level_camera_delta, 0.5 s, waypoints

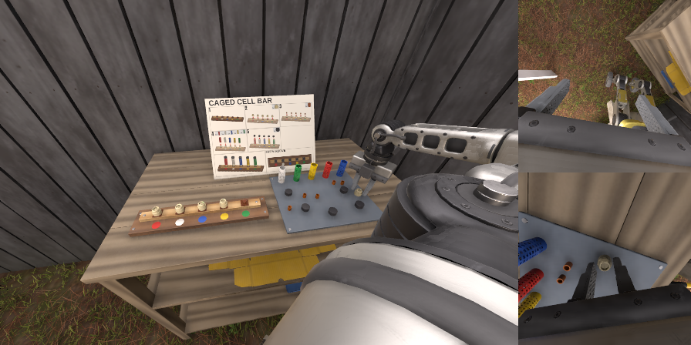R 347 412 431, 0 100 0, 67 0 -74, 29. L -446 120 -99, 0 100 0, 72 0 69, 110. Base. Head -44 38. Camera 438, 0 62 78, 100 0 0

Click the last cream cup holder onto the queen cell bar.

R487476495500500500471 L500500500 B500500500 E501500
